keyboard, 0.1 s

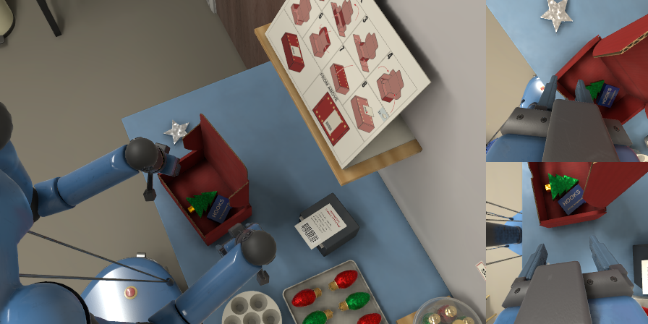R -65 1371 428, -27 89 36, 81 0 59, 84. L -247 1365 629, 11 95 28, 95 -2 -30, 38. Base. Camera 1479, -3 90 43, 100 3 0

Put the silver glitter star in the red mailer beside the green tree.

L> a7 f1 w19 e4 z28
